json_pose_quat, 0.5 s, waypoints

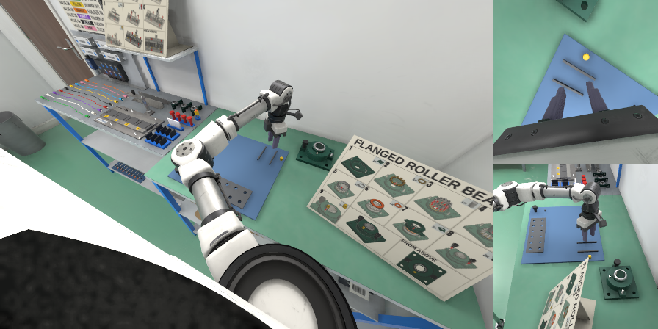R 778 167 951, 0 0 -100, -74 -68 0, 40. Base. Head 26 50. Camera 239 34 1443, 58 28 -77, 44 -90 0
{"arm": {"position": [0.778, 0.167, 0.951], "rotation": [0.000, 0.916, -0.402, 0.002], "gripper": 0.040}, "base": [0.000, 0.000, 0.000], "head": [0.451, 0.871]}

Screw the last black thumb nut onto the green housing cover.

{"arm": {"position": [0.652, 0.321, 0.945], "rotation": [0.000, 0.989, -0.147, 0.001]}, "head": [0.449, 0.871]}
